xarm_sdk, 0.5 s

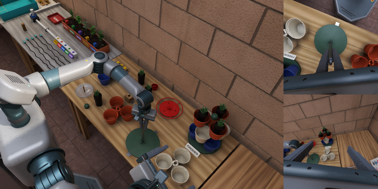R 409 -472 659, 80 18 -57, 1 -96 -29, 128. L 583 -51 189, 0 0 -100, -61 79 0, 15. Base. Camera 151 -647 1340, 37 53 -76, 84 -55 2
right.set_servo_cartesian([409.5, -472.3, 658.9, -153.0, -50.5, -20.6])
right.set_gripper_position(850)
left.set_servo_cartesian([582.8, -50.9, 189.5, 180.0, 0.3, -142.4])
left.set_gripper_position(99)
base.move(0.0, 0.0, 0.0)

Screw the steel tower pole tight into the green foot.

right.set_servo_cartesian([409.2, -472.6, 658.8, -153.1, -50.6, -20.5])
left.set_servo_cartesian([580.4, -54.0, 188.3, 179.9, 0.2, -211.4])
left.set_gripper_position(1)
base.move(-0.1, 0.0, 0.0)
